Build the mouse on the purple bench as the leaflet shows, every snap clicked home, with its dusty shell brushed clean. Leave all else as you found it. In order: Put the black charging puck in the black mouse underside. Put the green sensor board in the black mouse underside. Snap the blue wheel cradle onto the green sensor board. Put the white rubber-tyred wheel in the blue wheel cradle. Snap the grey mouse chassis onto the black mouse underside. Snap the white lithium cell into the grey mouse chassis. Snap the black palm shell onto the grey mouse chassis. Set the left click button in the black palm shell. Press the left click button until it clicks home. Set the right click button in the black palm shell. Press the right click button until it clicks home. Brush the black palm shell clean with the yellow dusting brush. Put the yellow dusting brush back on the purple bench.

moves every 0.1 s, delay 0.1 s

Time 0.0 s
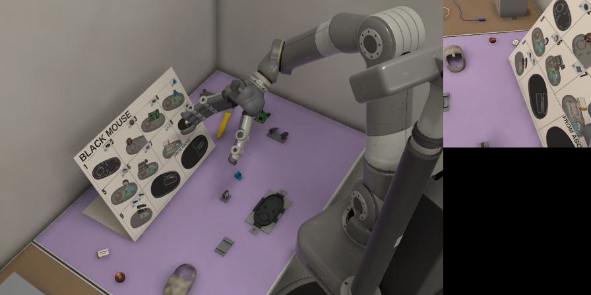C547 R499748489434557451437494577152t500408676i530590678m500590678r470590678e587646458

hold
Ri500503499r500503499
Ri500513494r500513494
Ri500520490r500520490
Ri500528482r500528482
Ri500522485r500522485
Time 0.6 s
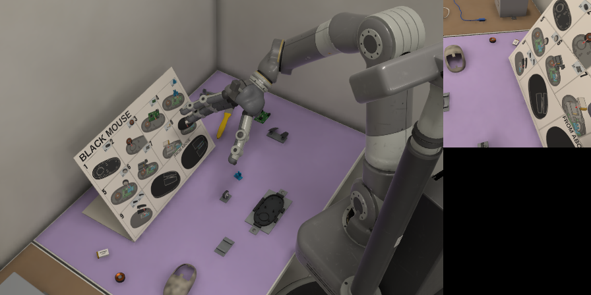C547 R499748489434557451437494577152t500408676i530609669m500590678r470609669e587646458

Ri500515489r500515489
Ri500507494r500507494
hold
Ri500502498r500502498
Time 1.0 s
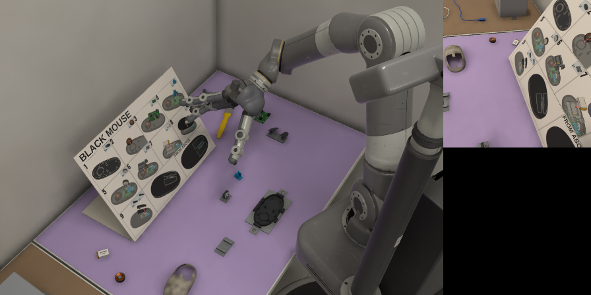C547 R499748489434557451437494577152t500407676i530622660m500590678r470622660e587646458

Ri500504496r500504496 B495500505
B484500519
B469499537
R500499496i500503497r500503497 B456498552
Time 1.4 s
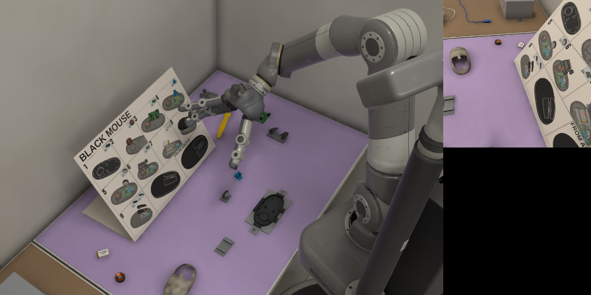C547 R499748477437557447432494574152t500407676i530622659m500590678r470622659e588647451

B448497560
Ri500503497r500503497 B446497561
B450497557
B458498547
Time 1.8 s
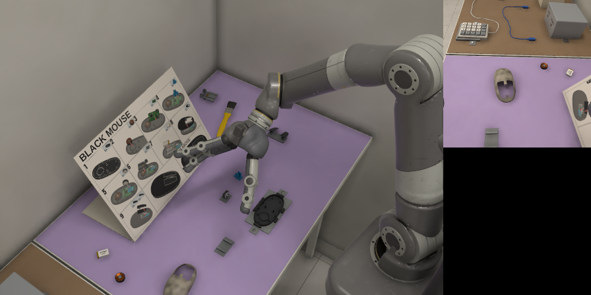C547 R506748434449557436419494558152t500407676i530621660m500590678r470621660e597646429

Ri500503497r500503497 B471499532
R500500502 B487500515
R499501503 B499500510
R499501503i500503497r500503497 B505500520
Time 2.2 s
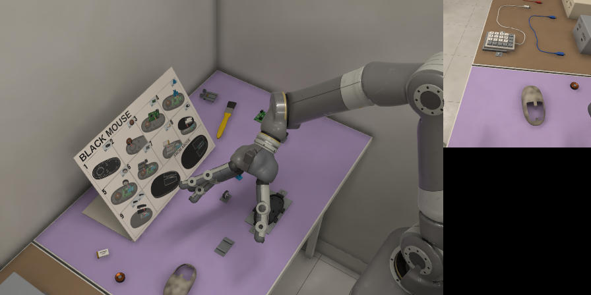C547 R508748425452557434417494555152t500407676i530620661m500590678r470620661e601646422

R500500500 B509500537
B511500551
R499500499i500503497r500503497 B513500561
R499500499 B514501567
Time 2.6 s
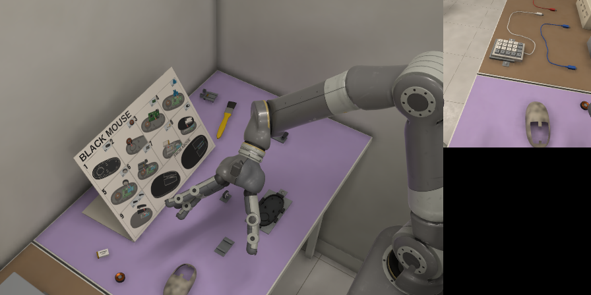C547 R501748410462557427409494542152t500407676i530619662m500590678r470619662e593646420

Ri500503497r500503497 B515501568
Ri500507494r500507494 B514501564
B512500555
B510500543
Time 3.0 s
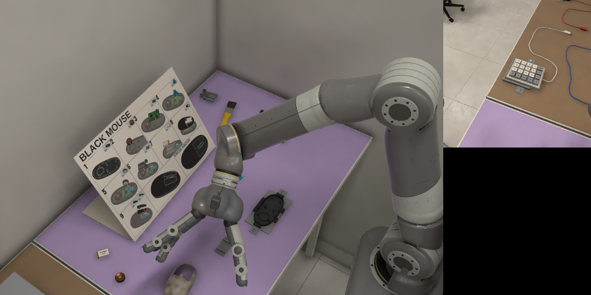C547 R494748385478557421403494522152t500407676i530623659m500590678r470623659e583646415

B507500529
R500500501 B503500514
R501500502
hold
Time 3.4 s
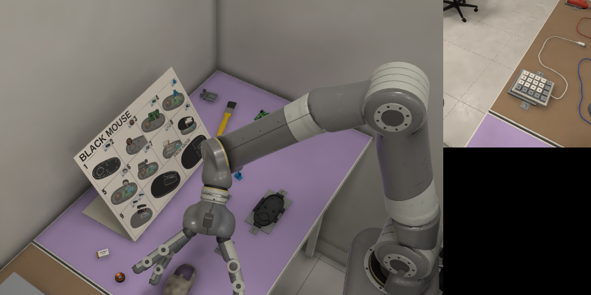C547 R493748380482557420402494518152t500407676i530625657m500590678r470625657e580646413

hold
hold
hold
R497505502501500500500t500503500m500497500
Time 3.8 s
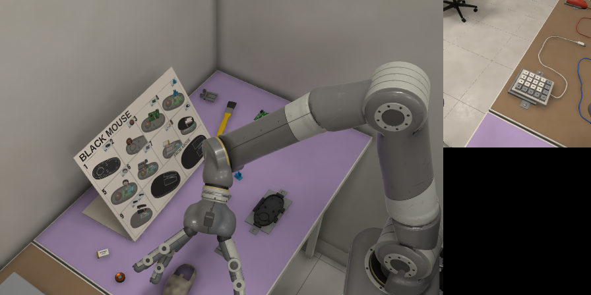C547 R493748381481557420402494518152t500407676i530625657m500590678r470625657e580646413

R493510504503500499500t500512500m500489500
R485512508507501498500m500488500
R478512513512501497500t500510499m500489499
R471512517515501496500t500508499m500490499
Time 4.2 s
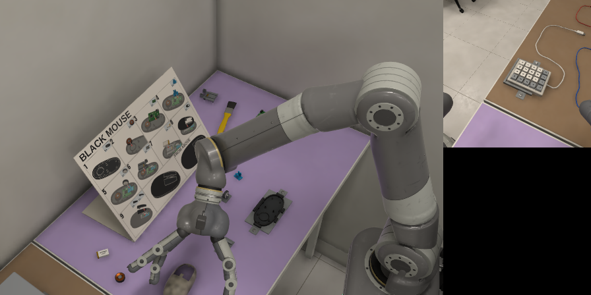C547 R485754386483568429402495518132t500420676i530625657m500576678r470625657e575648414

R466512520518502496500t500507500m500489500
R463512521519502496500t500507500m500488500
R463512521519502496500t500507500m500488500
R463514521519502497500t500507500m500488500
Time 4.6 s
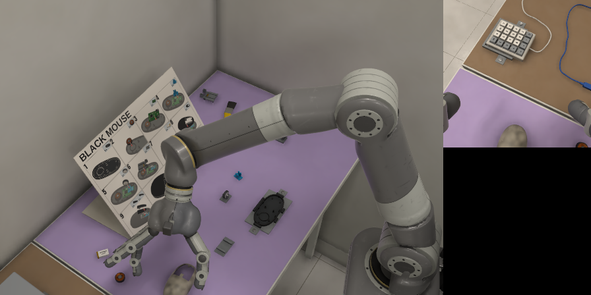C547 R471759394487584447402497519113t500427676i530625657m500563678r470625657e565652414

R464515521520502497500t500508500m500488500
R465517520519502497500t500508499m500488500
R465520519518502497500t500509500m500488497
R467524519518502497500t500509500m500488492
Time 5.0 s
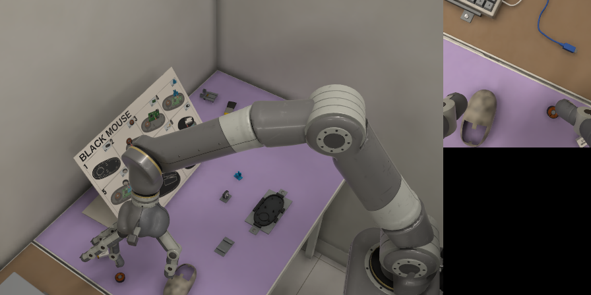C547 R456767403490596472402496521090t500436676i530625657m500549677r470625657e551660410

R470527517517502497500t500510500m500487486
R474531515515501498500t500510500m500488485
R477534513513501499500t500510500m500489490
R483534510509501499500t500510496m500490495
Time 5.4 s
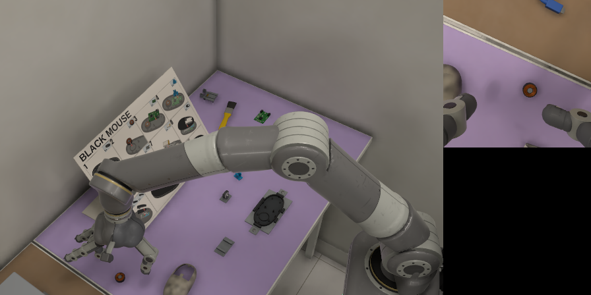C547 R442782411494600496403496522061t500448676i530625657m500531661r470625657e537671404

R489532506506501500500t500512490m500491499
R494528504504500500500t500512486m500494500
R497523503503500500500t500512485m500497500
R499518501t500511490
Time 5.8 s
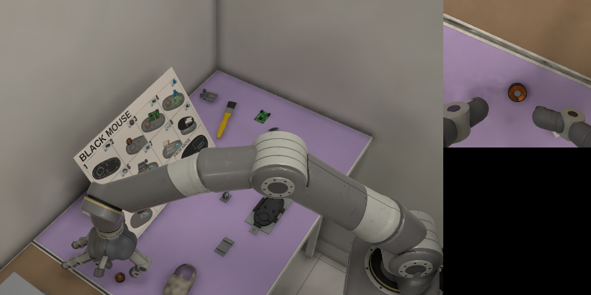C547 R440793413495600501403495522039t500462663i530625657m500525660r470625657e530679402

R500513500t500508495
R500507500t500506499
R500504500t500505500
Rt500504500
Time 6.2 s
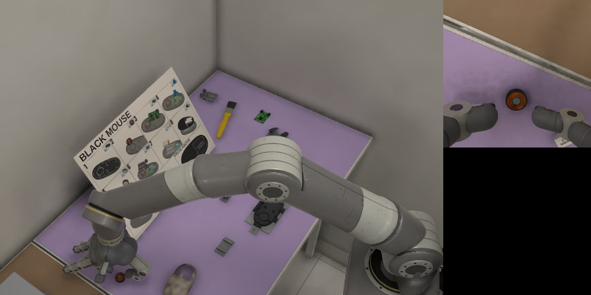C547 R440797413495600501403495522031t500470658i530625657m500524660r470625657e529680402

Rt500503500
hold
hold
R500503500500503500500t500501500
R499507501500506500500
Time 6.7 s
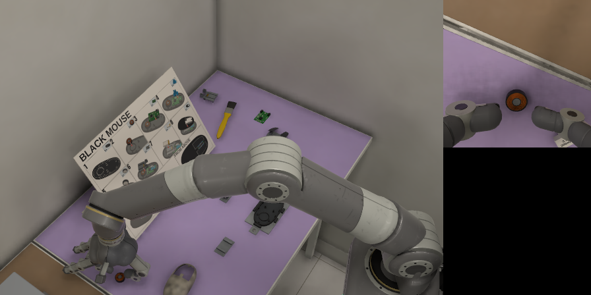C547 R440797413495600501403495524028t500473658i530625657m500524660r470625657e529680402

R499509501500505500500
R499508501
R500506500
R500505500
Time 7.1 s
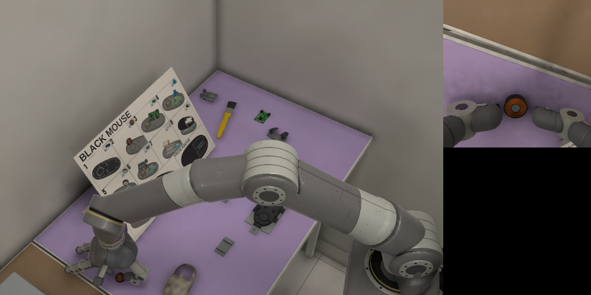C547 R439801413495600502404495528028t500473658i530625657m500524660r470625657e528682402

R500503500
R500502501
hold
hold
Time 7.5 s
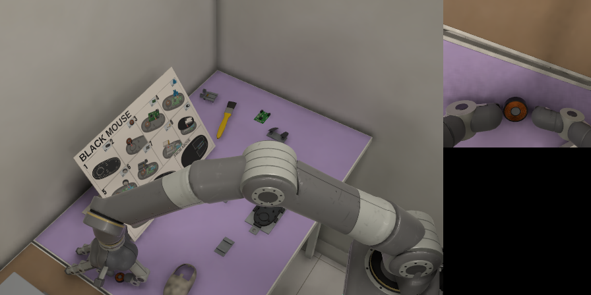C547 R439802413495600502404495528028t500473658i530625657m500524660r470625657e527683402

hold
Rt500505500m500495500
hold
Rm500495500
Rt500503500m500495500
Rt500503500m500495500
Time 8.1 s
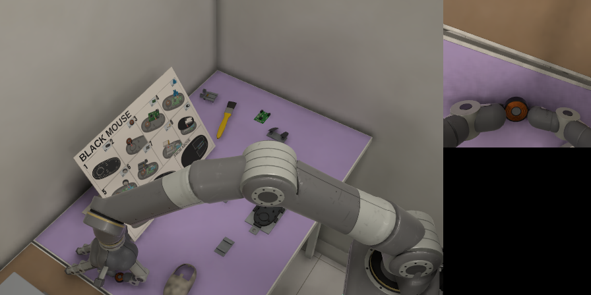C547 R439802413495600502404495528019t500478658i530625657m500520660r470625657e527683402

Rt500498500m500499500
Rt500500499i500498501m500496498r500498501
Rt500501498i500494505m500495497r500494505
Ri500492506r500492506
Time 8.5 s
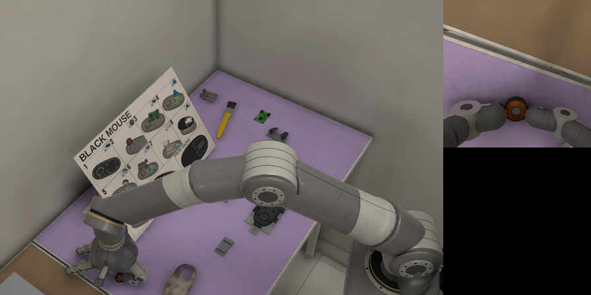C547 R439802413495600502404495528018t500477658i530623658m500518660r470623658e527683402

Rt500504499i500492506m500495498r500492506
Ri500492506r500492506
Ri500492505r500492505
Ri500492505r500492505
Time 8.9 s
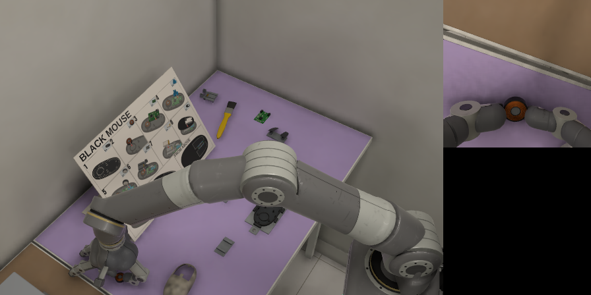C547 R439802413495600502404495528017t500477658i530613666m500518661r470613666e527683402

R500496500t500503498i500492505m500494497r500492505
R500488500i500493504r500494504
R509481501500501500500i500494504r500494504
R524478503500502500500i500494503r500494503
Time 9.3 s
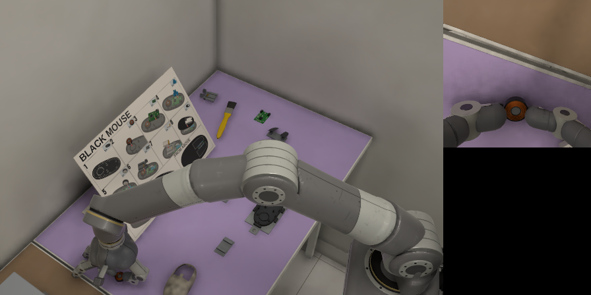C547 R440799413495600502404495528017t500477658i530605671m500518661r470605671e530680402

R538480506500503500500
R546484508500504500500
R550489510500504499500
R552492512500504499500
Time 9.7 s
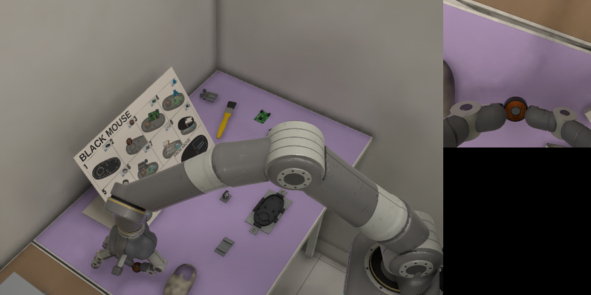C547 R457791416494600502406494533017t500477658i530600673m500518660r470600673e544665402

R552494514500504499500
R551495516500504499500
R550496519500504499500
R550498522500505498500
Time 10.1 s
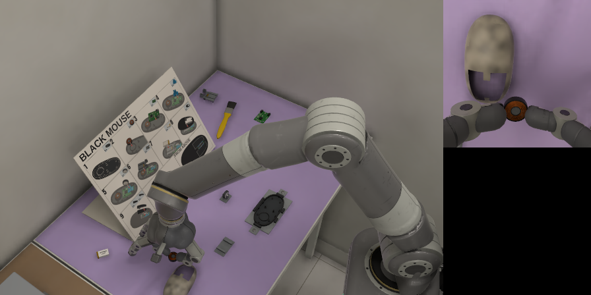C547 R482788424494600502408494540017t500477658i530600673m500518660r470600673e559654404

R549499523500505498500
R547499525500504499500
R546500527500504499500
R546501528500504499500
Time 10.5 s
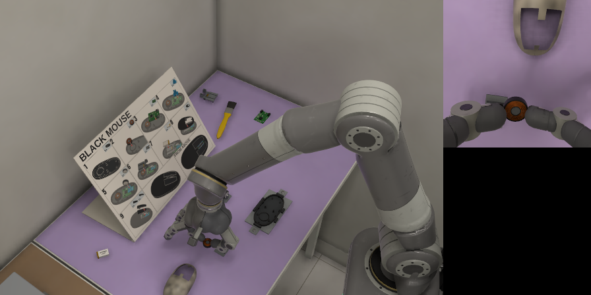C547 R501788434495600503411494545017t500477658i530600673m500518660r470600673e571649407

R544503530500505499500
R543504532500505499500
R540505533500504499500
R537506533500504499500
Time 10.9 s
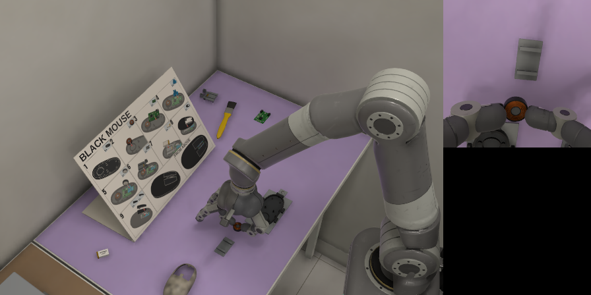C547 R523789450496600502415495552017t500477658i530600673m500518660r470600673e580646411

R532509531500503499500
R526512525500503499500
R517514517
R508515508501501500500
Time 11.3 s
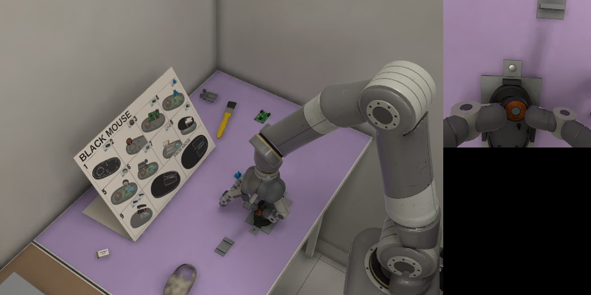C547 R534793460496600502417496555017t500477658i530600673m500518660r470600673e579647416

R502514502
R500509500
R500504500
R500501500
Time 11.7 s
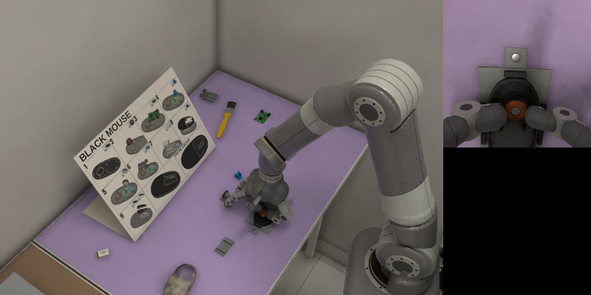C547 R535799461496600503417495556017t500477658i530600673m500518660r470600673e576649418

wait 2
R500500500
R501501500
R502502500
R501502500
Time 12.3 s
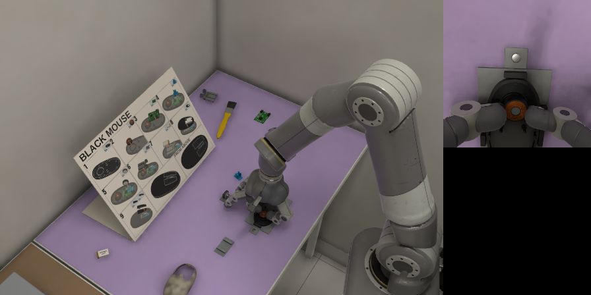C547 R535799461496600503417495556017t500477658i530600673m500518660r470600673e576649418

R500502500
hold
R500502500
R500502500
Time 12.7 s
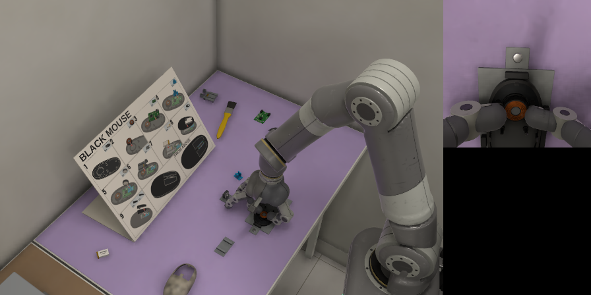C547 R535800462496600503417495556017t500477658i530600673m500518660r470600673e575649418

R500502500
hold
hold
Rm500496498
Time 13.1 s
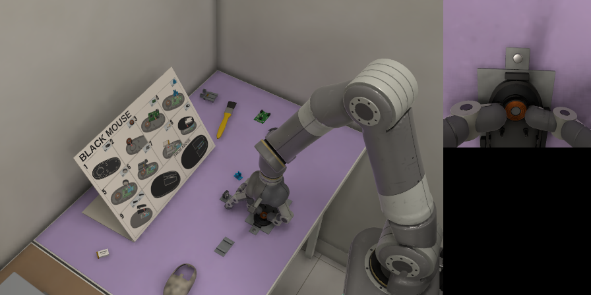C547 R535800461496600503417495556017t500477658i530600673m500518660r470600673e574649419

R500499500t500501500m500499500
Rt500499500m500501500
R500499500t500497500m500502500
R500499500t500496500m500504500
Rt500498500i500510494m500505500r500510494
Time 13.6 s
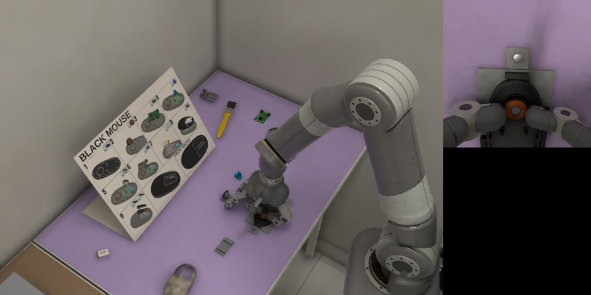C547 R535800462496600503417495556021t500475658i530600673m500520661r470600673e575649418

Ri500517490r500517490
Ri500518489r500518488
R500499500t500498500i500515490m500503500r500515490
R500493501t500489501i500509493m500511499r500509493
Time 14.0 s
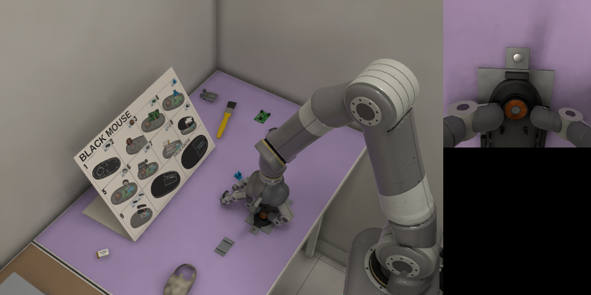C547 R535799462496600503417495556027t500474658i530621661m500524661r470621660e575649418

R500487505500502500500t500488501i500506495m500512500r500506495
R501484517499508500500m500509501
R502486531499513500500i500504496r500505496
R502489542499517500500i500503497r500505496
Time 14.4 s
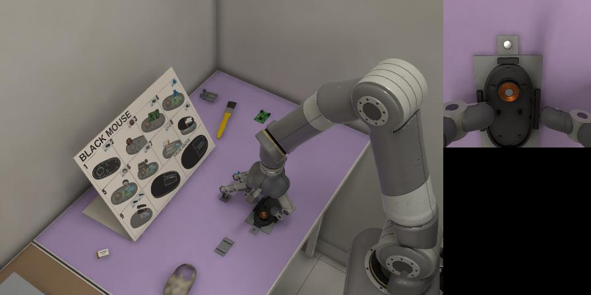C547 R535794469496600503424495564048t500464659i530623659m500535661r470621660e577648418

R502491547499521500500
R502493550499522500500i500504497r500501499
R503496551499521500500
R503497550499521500500i500502498
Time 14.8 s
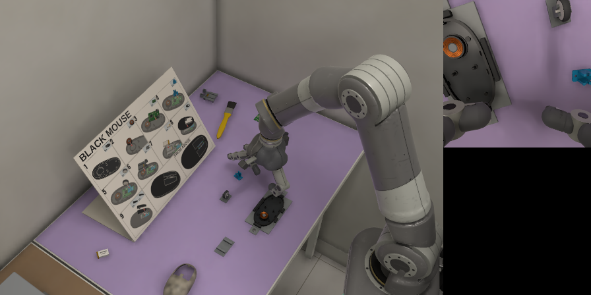C547 R536791491497600501448497585049t500462659i530624657m500535661r470623658e571653427

R503497549500522500500e480516521
R502498550500522500500e480518522
R502499550500521500500
R503500551500521500500
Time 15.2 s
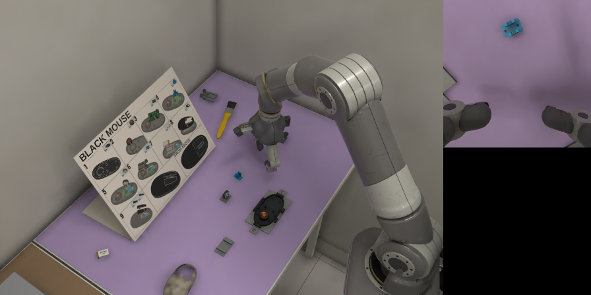C547 R537790513498600501480499598049t500462659i530625657m500535661r470623658e563661438

R502501550500521500500
R502502550500522500500
R503502550500522500500
R503503550501521500500
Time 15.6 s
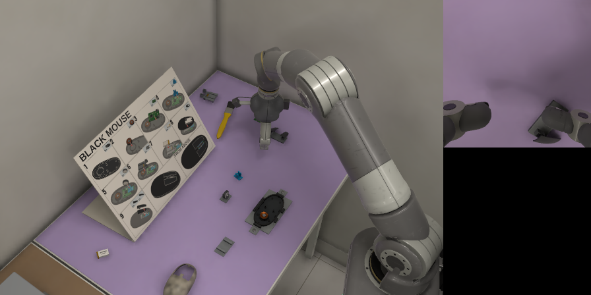C547 R538790535499600500513500599049t500462659i530625657m500535661r470623658e557673451

R502505549501521500500
R502506545500519500500
R502507542500517500500
R502507535501515500500
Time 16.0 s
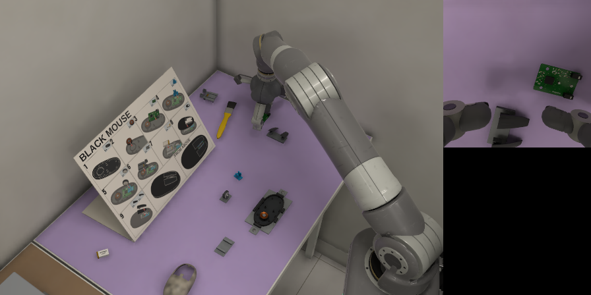C547 R539793558500600499545501589049t500462659i530625657m500535661r470623658e555689465

R501509528501512500500
R501509518501508500500
R501510511501505500500
R500507504
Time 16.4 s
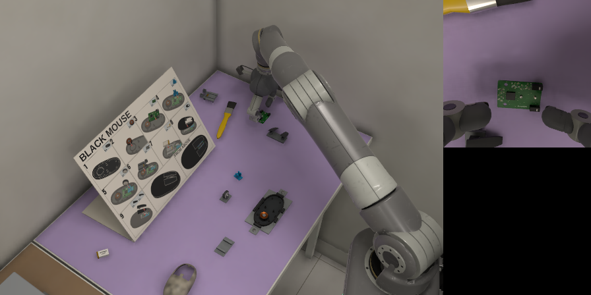C547 R539797565500600499555500584049t500462659i530624657m500535661r470623659e555699472

R500504501
R501502501i500501499
hold
Ri500502498r500503497
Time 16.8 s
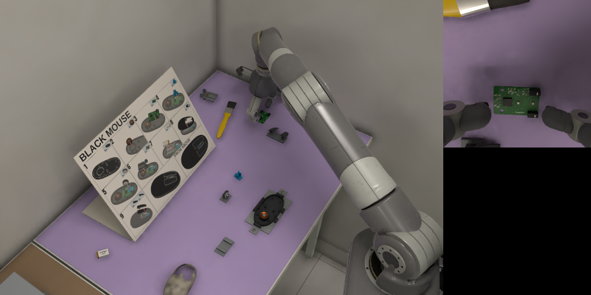C547 R539798565501600500555499584049t500462659i530623658m500535661r470623659e555699472

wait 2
R501504500i500503498r500504496
R501508500
R501510500i500503497r500505494
R501509501i500501499r500504496
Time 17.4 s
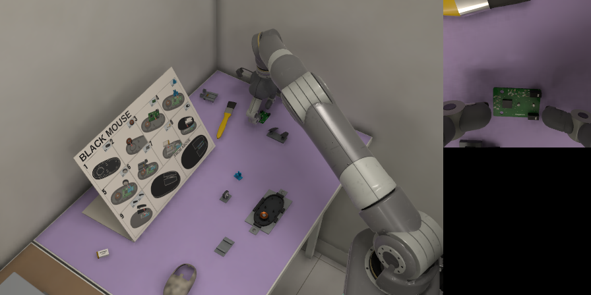C547 R539800565501600501554499584049t500462659i530624658m500535661r470622659e555700472

R501507501i500500499r500503497
R500505500i500500499
R500504500i500505495r500504496
R500503500i500505495
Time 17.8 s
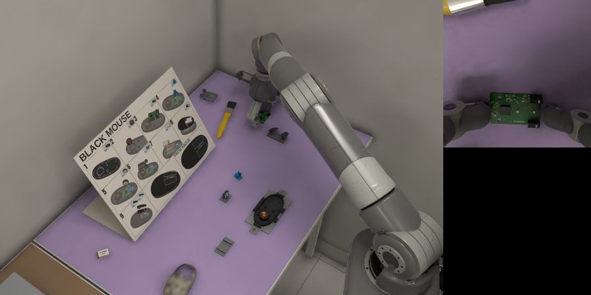C547 R539803565500600500555499584049t500462659i530619662m500535661r470621660e555702473

Ri500505496r500505495
Ri500505496r500506494
hold
Ri500502498m500501501r500506493
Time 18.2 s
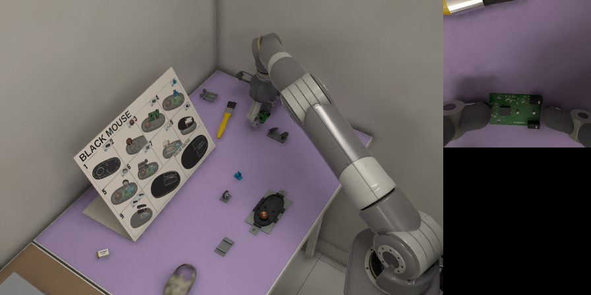C547 R539803565500600500555499584049t500462659i530622659m500535661r470622660e555702473

Rt500504499i500502498m500496499r500505495
R500501500t500505499m500495499r500504496
R500500500r500503497
Rt500499500m500499500
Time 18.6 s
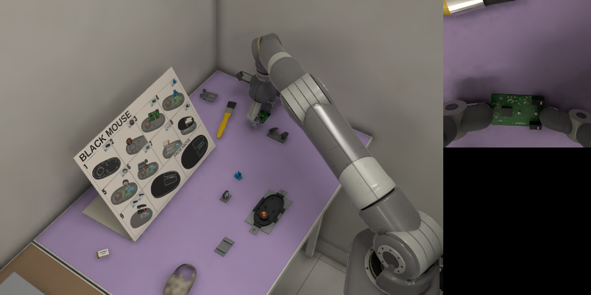C547 R539803565500600500555499584045t500465658i530623658m500533660r470621660e555702473

R501499500t500499500i500500499m500496499r500502498
Rt500501500i500494505m500494498r500499501
Ri500492506r500496504
Rt500503498i500492506r500494504
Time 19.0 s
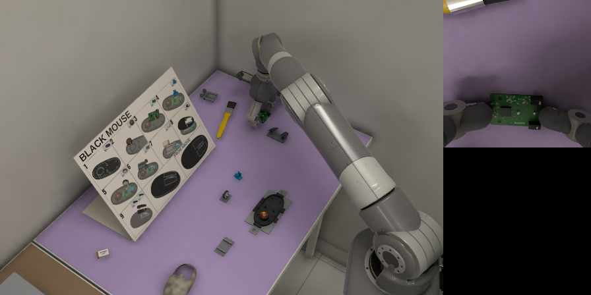C547 R539803565500600500555500584045t500463659i530619662m500531660r470619662e555701473

Ri500492506r500494505
Ri500492505r500492506
Ri500492505r500492506
R500499499500500500500i500492505r500494504
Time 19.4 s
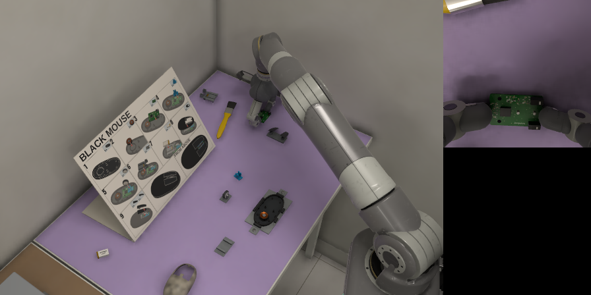C547 R540802565501600501555499584045t500463658i530613666m500532660r470614666e555701473

R499494496499500501500
R498489491i500494504r500496503
R499484481i500494504r500495503
R500481470i500494504r500496502
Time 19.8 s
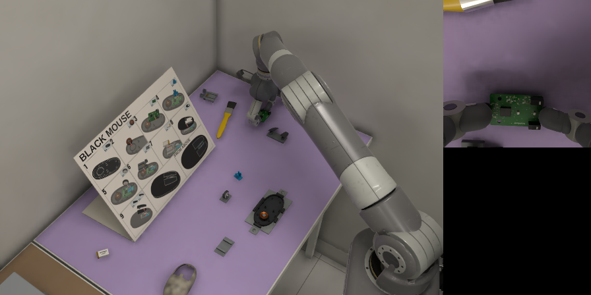C547 R539798561500600500555500584045t500463658i530606670m500532660r470609669e554695469

R501483459i500494503r500499500
R501487453r500498501
R501490450r500496502
R501492449
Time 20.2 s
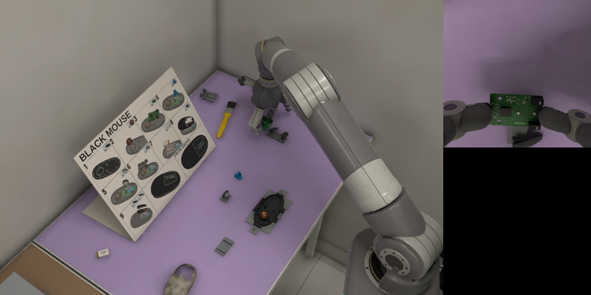C547 R540792541499600501555500584045t500463658i530600674m500532660r470605671e553678453

R501494449
R501496449r500497501
R501497449
R501498449
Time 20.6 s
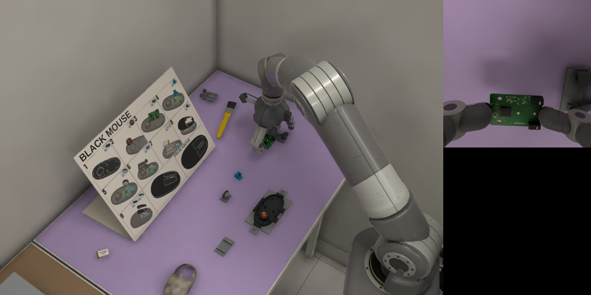C547 R541790519499600501555500584045t500463658i530600674m500532660r470600673e555665437

R501500449
R501501450499501499500
R501502450
R501503450
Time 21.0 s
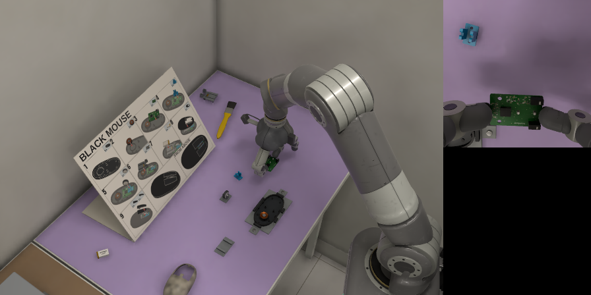C547 R541790496500600501555500583045t500463658i530600673m500532660r470600673e561656423

R501505453
R501506457499500500500
R500508465
R501509472
